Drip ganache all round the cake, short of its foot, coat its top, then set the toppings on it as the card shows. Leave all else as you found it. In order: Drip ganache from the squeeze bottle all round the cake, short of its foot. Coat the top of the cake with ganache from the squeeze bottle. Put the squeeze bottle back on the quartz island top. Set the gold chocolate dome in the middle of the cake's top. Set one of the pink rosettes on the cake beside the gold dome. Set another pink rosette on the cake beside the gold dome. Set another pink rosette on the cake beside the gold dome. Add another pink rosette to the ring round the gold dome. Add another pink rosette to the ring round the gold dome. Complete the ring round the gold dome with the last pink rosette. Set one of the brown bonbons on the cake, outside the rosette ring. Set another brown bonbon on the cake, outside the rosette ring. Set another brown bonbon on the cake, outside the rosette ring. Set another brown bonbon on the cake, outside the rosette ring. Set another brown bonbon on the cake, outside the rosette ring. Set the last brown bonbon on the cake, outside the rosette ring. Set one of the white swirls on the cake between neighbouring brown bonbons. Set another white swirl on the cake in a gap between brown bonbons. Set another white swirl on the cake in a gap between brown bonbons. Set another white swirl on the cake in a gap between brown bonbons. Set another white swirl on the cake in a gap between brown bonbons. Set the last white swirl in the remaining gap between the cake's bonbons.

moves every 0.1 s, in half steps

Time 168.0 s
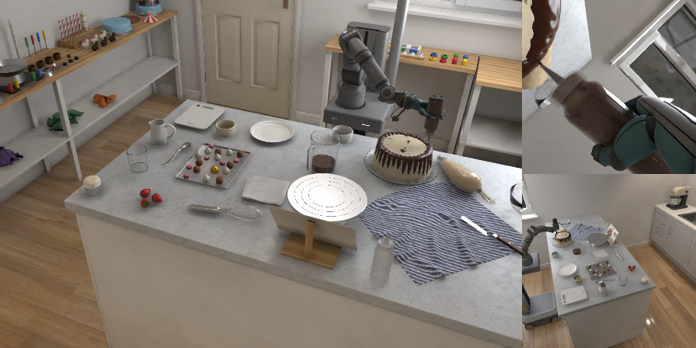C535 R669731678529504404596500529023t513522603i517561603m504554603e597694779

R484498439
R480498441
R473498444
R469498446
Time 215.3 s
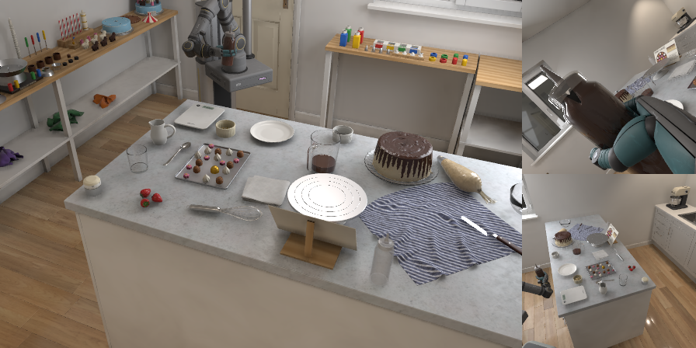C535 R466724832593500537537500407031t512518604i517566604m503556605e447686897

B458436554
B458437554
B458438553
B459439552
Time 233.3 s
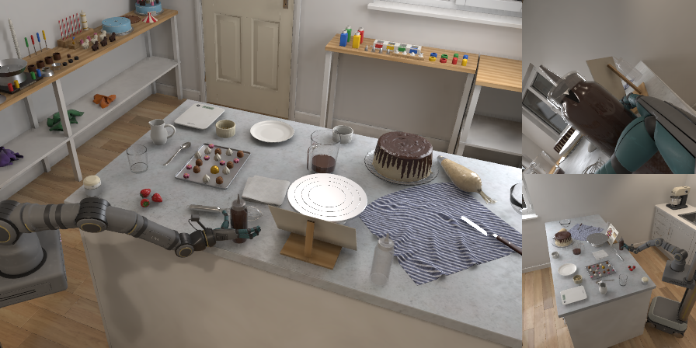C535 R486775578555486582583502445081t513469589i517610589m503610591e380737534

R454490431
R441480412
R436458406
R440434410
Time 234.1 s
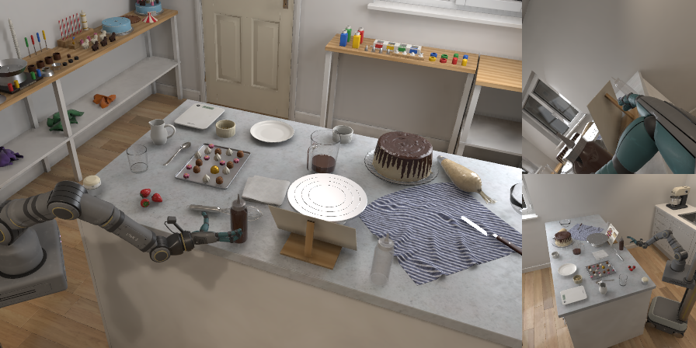C535 R472757556555486582583502445081t513469589i517610589m503611591e369712521

R490422487
hold
R499482498
hold
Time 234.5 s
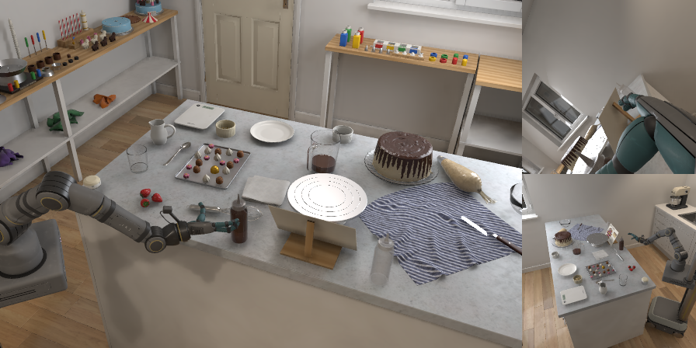C535 R471748555555486582583502445081t513469589i517610589m503611591e365706521

hold
hold
hold
R503502501496502502500
R510510502485504505500
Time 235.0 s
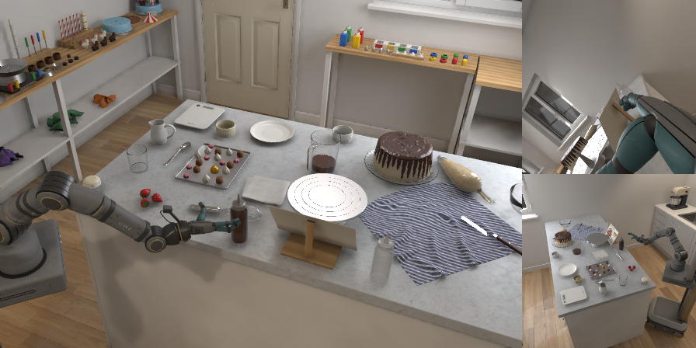C535 R471748555555487582583502444081t513469589i517610589m503611591e365706521

R519520504465508509500
R527528507444512516500
R535534509424516521500
R533532510407514526500
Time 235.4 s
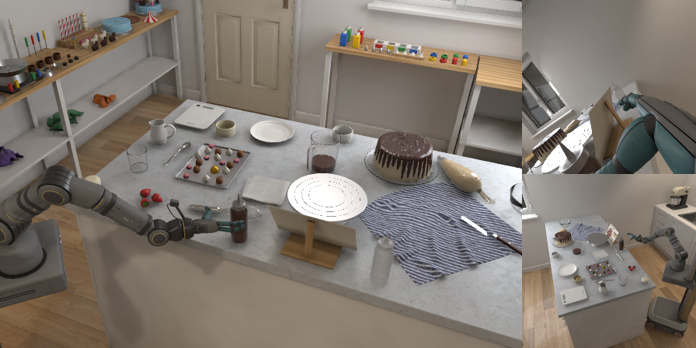C535 R475753556560516578580491440081t513469589i517610589m503611591e365704525

R526526510393510530500
R514508511387504535500
R497488517384494540500
R474466529389484545500
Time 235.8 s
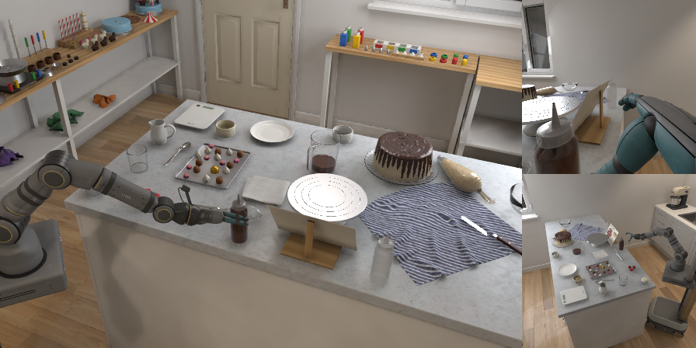C535 R477757557553567552583472451081t513469589i517610589m503611591e361699537

R451446542396472546500e448462576
R428428554407460548500e442464567
R408416569423448548500e440466557
R395412579437436546500e442470546
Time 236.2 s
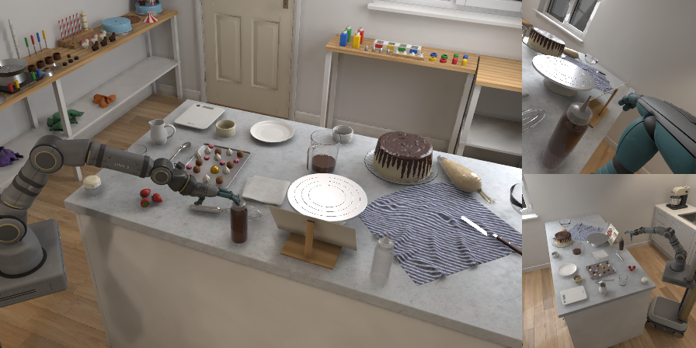C535 R466747564526595519596477482081t513469589i517610589m503611591e353694548

R389412580450432540500e446474535
R391418575463432534500e451478524
R401428564473440527500e459482516
R421442548480450520500e470488511
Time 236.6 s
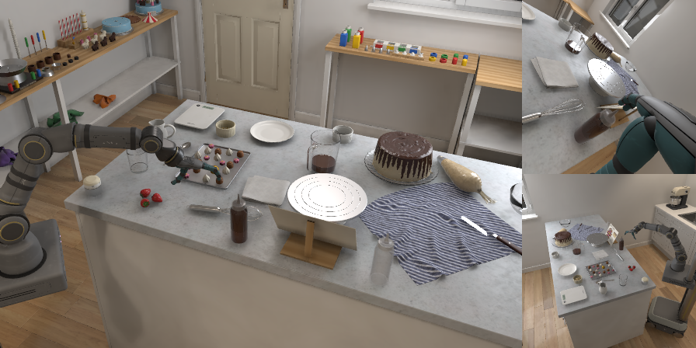C535 R449734575505600504598494519081t513469589i517610589m503611591e345690552

R446460531489464514500
R470478516
hold
R496498502
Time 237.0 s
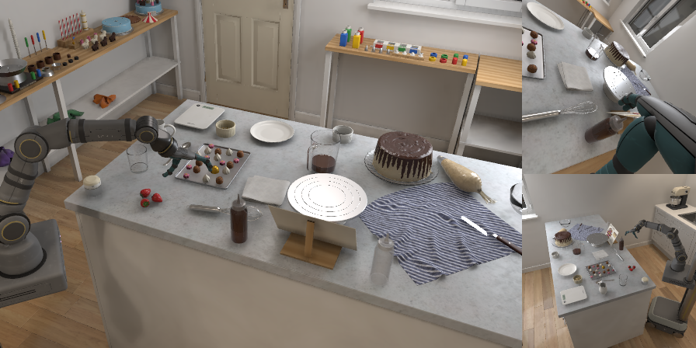C535 R443731578500600500595500531081t513469589i517610589m503611591e342689553

hold
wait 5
R504500498
hold
hold
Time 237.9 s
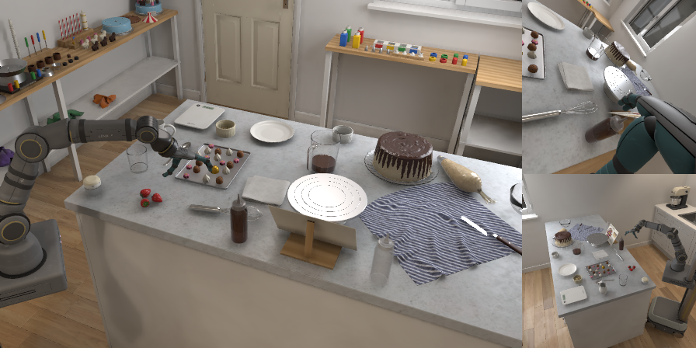C535 R443731578500600500595500531081t513469589i517610589m503611591e343689553

R501500497
hold
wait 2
R500500500t500501502i500498503m500495503
Rt500506506i498492508m500471507
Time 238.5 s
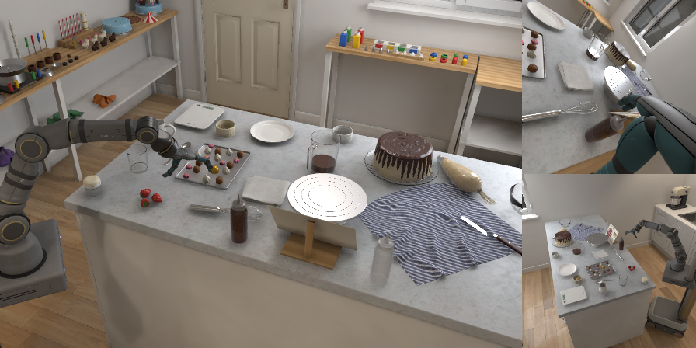C535 R443731578500600500595500531081t513470590i517610591m503608592e342689553

Rt499513511i496485511m500440495
Rt499517512i496482512m501435475
Rt501515509i497488507m502455468
Rt502509505i499491504
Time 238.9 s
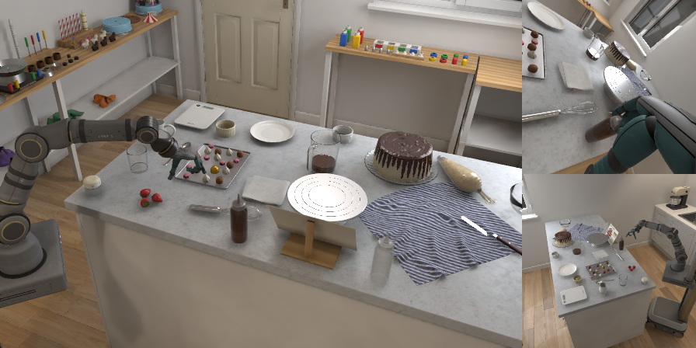C535 R443731578500600500595500531068t513486602i513593602m505540570e342689553

Rt500505502
Ri500497501m500498495
hold
hold
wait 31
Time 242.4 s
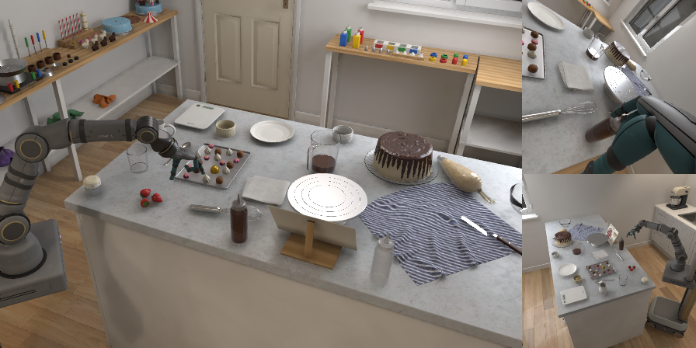C535 R443731578500600500595500531061t513490603i513589604m505537563e342689553

B497503495
B491508486
B483515476
B476522465
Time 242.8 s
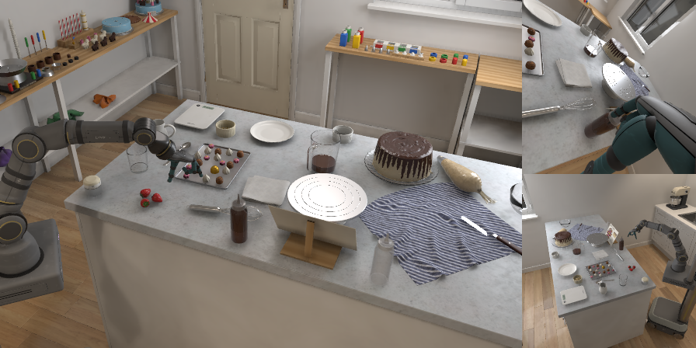C535 R441731574500600501596500528061t513490603i513589604m505537563e339689553

B470528455
B465534446
B461539439
B457543433
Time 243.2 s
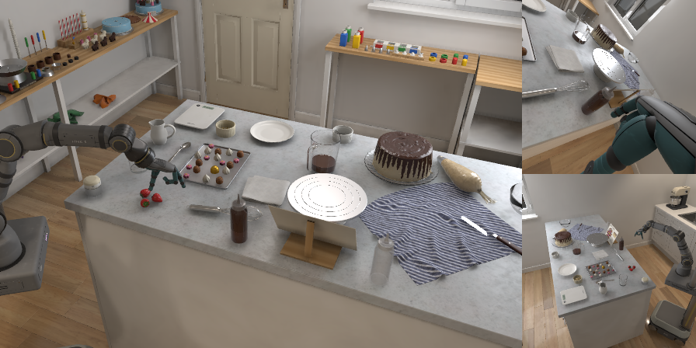C535 R427731560500600501599500513061t513490603i513589604m505537563e323689555

B453546428
B451548424
B451550422
R503500501498500501500 B451551421
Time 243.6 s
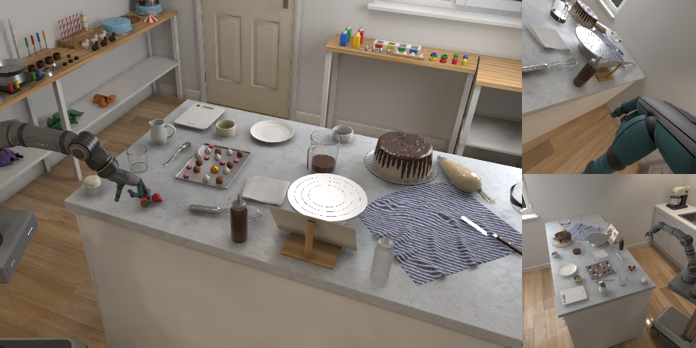C535 R404731543500600501600500491061t513490603i513589604m505537563e302689561

R503500501 B451550423
B453547426
B456544430
B459540436
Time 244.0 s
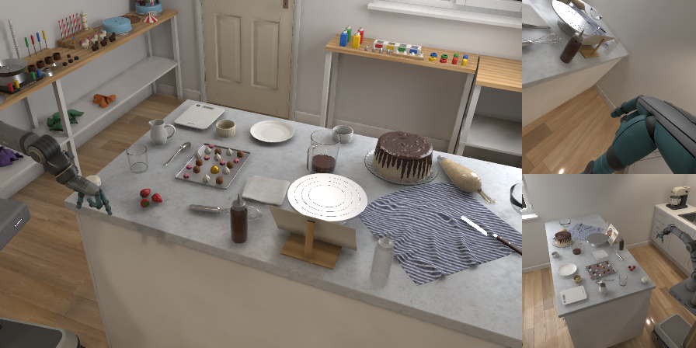C535 R379731532500600500595500469061t513490603i513589604m505537563e283689572

B463536444
B469530452
B475524461
B481517471
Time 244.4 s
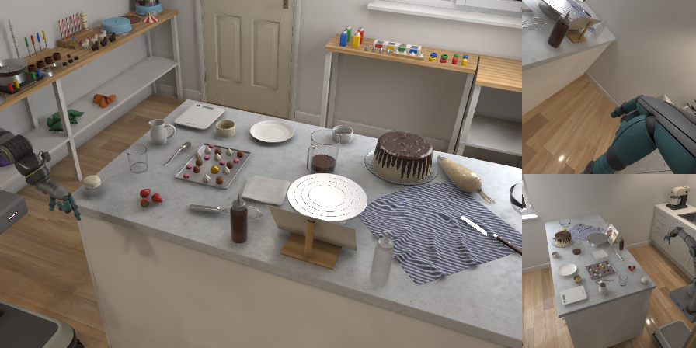C535 R361731529500600500590500455061t513490603i513589604m505537563e272689581

B488511482
B495505492
B499504498
B500508501
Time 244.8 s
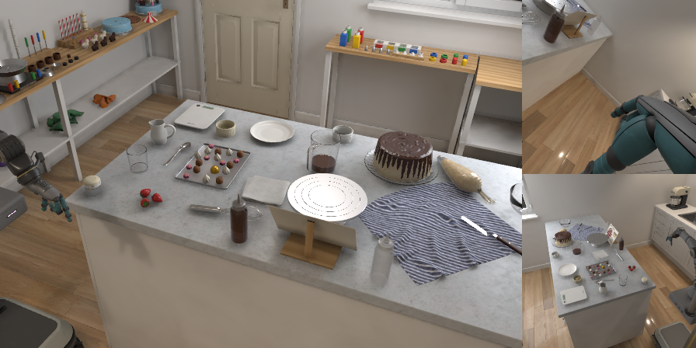C535 R357731528500600500588500452061t513490603i513589604m505537563e270689584

B500516501
B500523500
B500529500
B500535500
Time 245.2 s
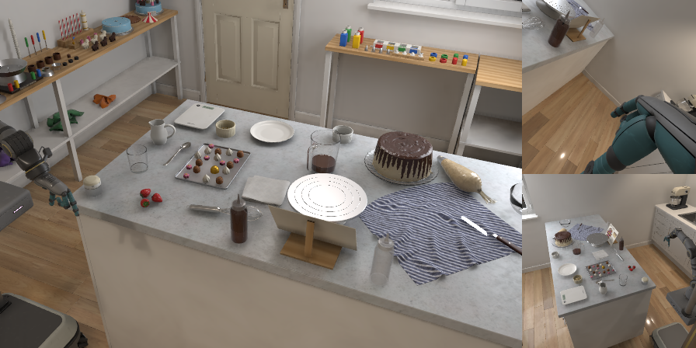C535 R361731536500600500588500452061t513490603i513589604m505537563e273689592

B500540500
B500546500
B501551501
B501556501
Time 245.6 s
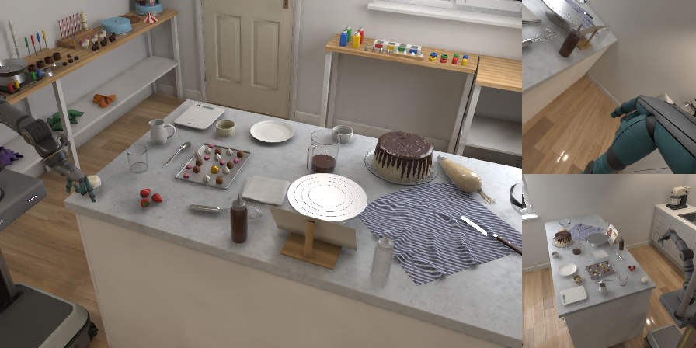C535 R368731553500600500588500453061t513490603i513589604m505537563e281689610

B500560501
B500564500
B501567500
B501570500
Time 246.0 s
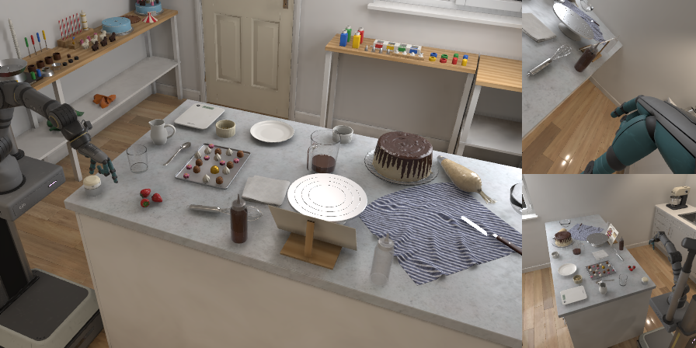C535 R379731578500600500588500453061t513490603i513589604m505537563e292689634

B500572501
B500574501
B501575501
B501575500
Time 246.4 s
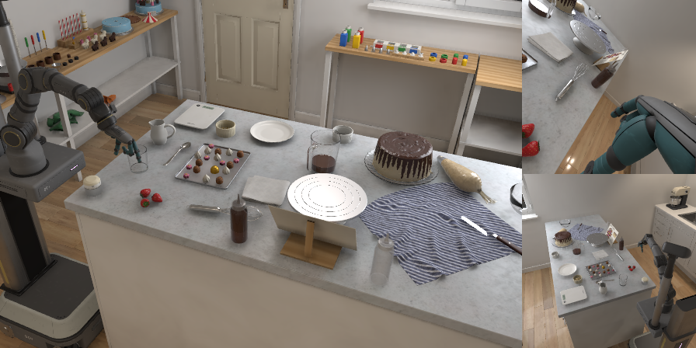C535 R392731607500600500588500453061t513490603i513589604m505537563e305689663

B500574500
B500574501
B500573501
B501571500
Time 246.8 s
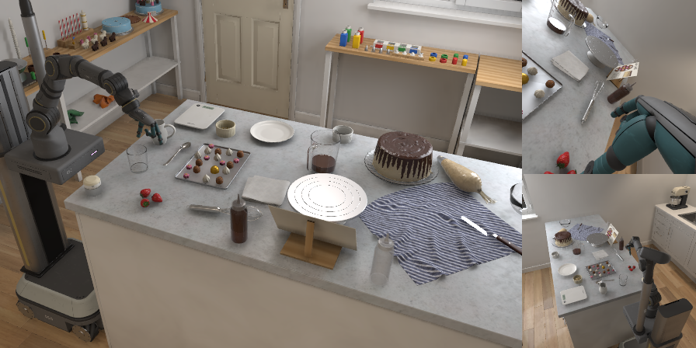C535 R405731636500600500588500453061t513490603i513589604m505537563e317689692

B501568500
B500564501
B500561501
B500557500
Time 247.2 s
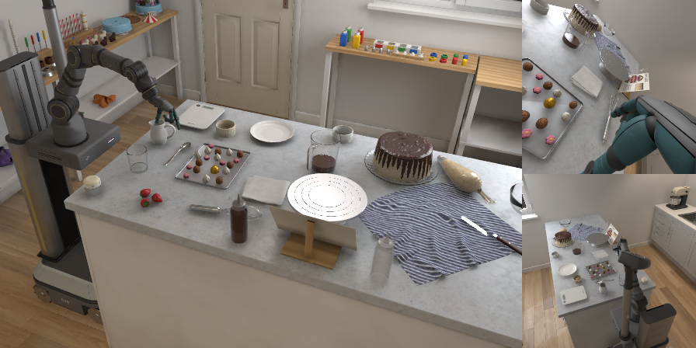C535 R416731662500600500588500453061t513490603i513589604m505537563e328689717

B501553500
B501547500
B500542501
B500536501
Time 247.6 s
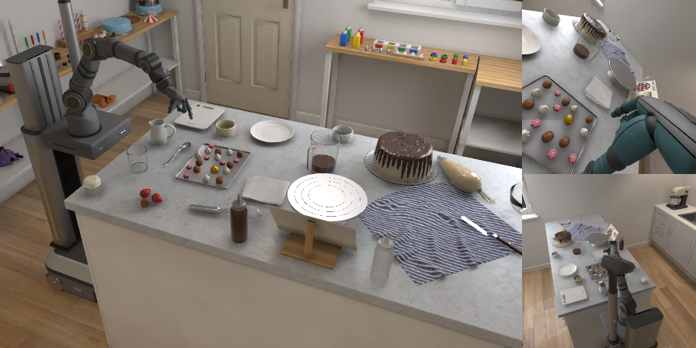C535 R425731681500600500588500453061t513490603i513589604m505537563e337689736

B500530500
B500524500
B500518500
B500511500
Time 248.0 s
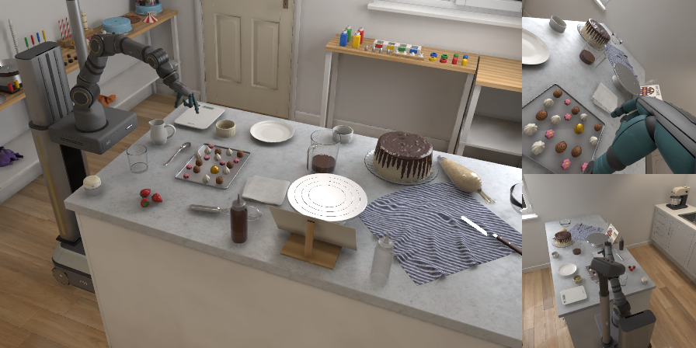C535 R429731691500600500588500453061t513490603i513589604m505537563e341689746

hold
hold
hold
hold
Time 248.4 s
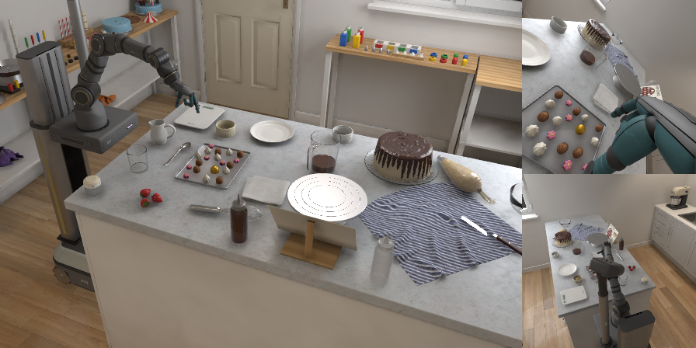C535 R429731692500600500588500453061t513490603i513589604m505537563e341689747

hold
hold
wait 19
R514510487500502500500t500502501i500495502
R530524474t500507501i500487502
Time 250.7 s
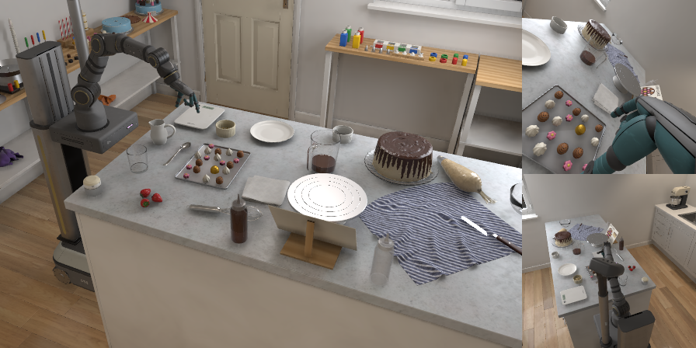C535 R430731692500600500588500453060t513490603i513588604m505537563e342689747

R551542458499506498500t500511501i500483501
R566560447498508496500t500512500i500488500
R574576441498512495500t500512500i500491499
R573588439498514495500t500512500
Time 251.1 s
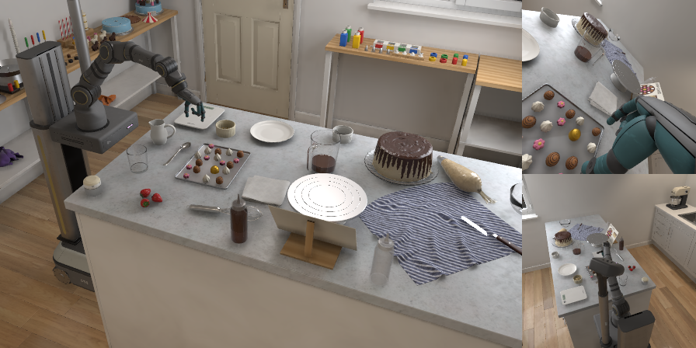C535 R439739685501600499586499450039t513503604i513572605m505537563e351697742

R569598443497514493500t500506500i500495500
R562604448497514493500t500505500
R555612456497516493500t500499500i500499500
R546618462495516494500t500503500i500495500m500500499
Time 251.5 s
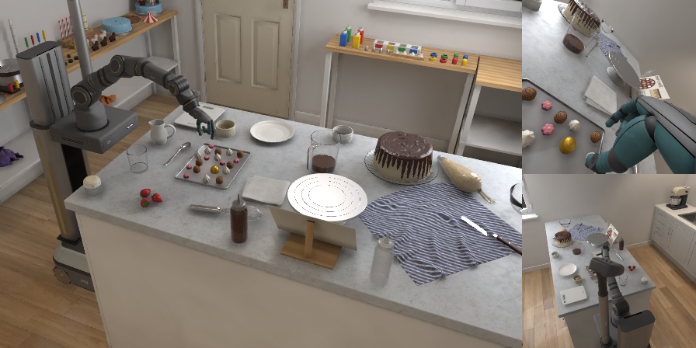C535 R449755676504600498582496443029t513510604i513567605m505537563e361709736

R535620471495514494500t500501500i500499500
R525616478496512495500t500503500i500498500
R516600486t500501500i500502500
R508580492498506496500
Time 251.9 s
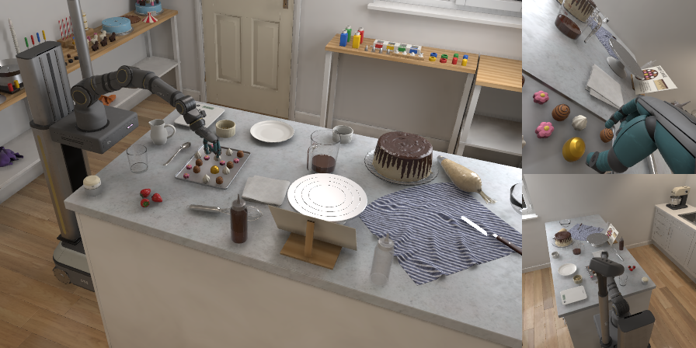C535 R454773672506600495578493438027t513512604i513565605m505537562e366719734

R503550497
hold
R500510500
hold
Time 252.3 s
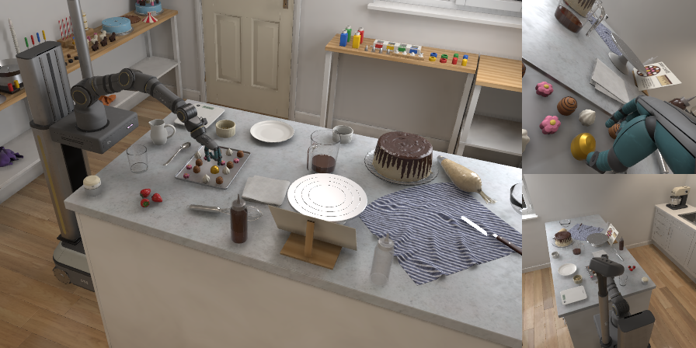C535 R454779672507600495577491436027t513512604i513567605m505537562e367721734

hold
hold
R502524504
R503546507
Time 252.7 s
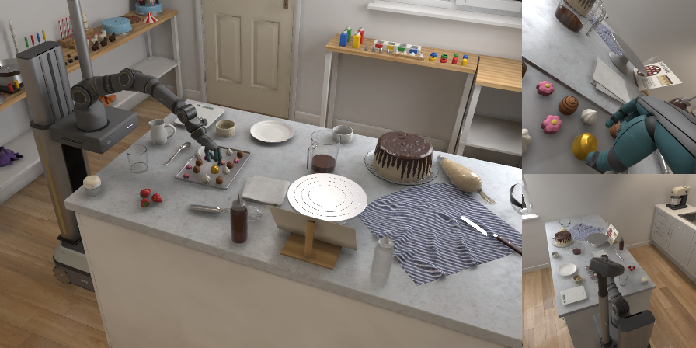C535 R455781672507600495577491437027t513512604i513567605m505537562e367721734

R503556507
R502546504
R500528500
hold
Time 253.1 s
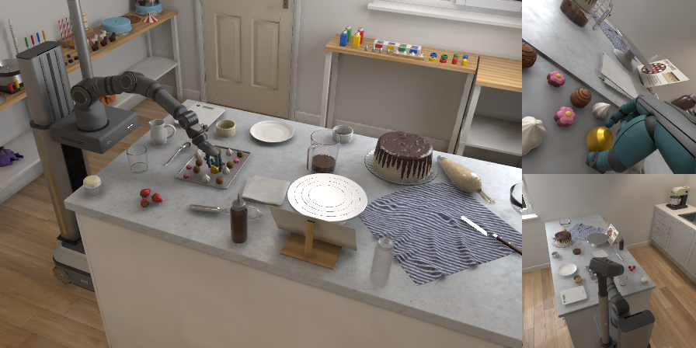C535 R455788673507600495577491437027t513512604i513567605m505537562e368724734

hold
hold
R498500501
hold
hold
